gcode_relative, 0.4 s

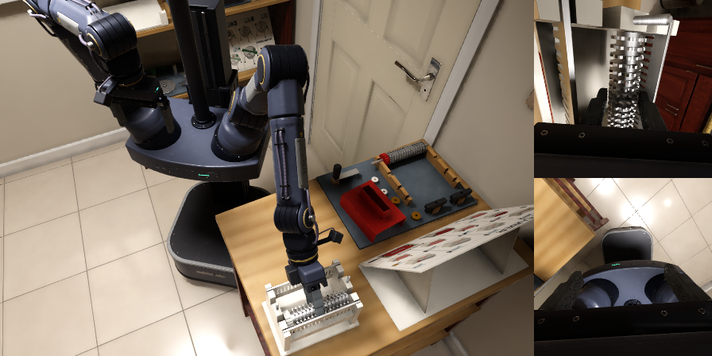R 308 18 368, 0 0 -100, 0 -100 0, 110. L 563 467 111, 52 33 -79, 67 42 61, 41. Base. Camera 875 444 969, -60 -15 -79, -21 98 -3

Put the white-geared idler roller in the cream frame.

T1 G91 G1 X0.4 Y0.0 Z-0.1
T2 G91 G1 X-3.4 Y-1.7 Z8.2 A0.0 B0.0 C0.0 S42.0
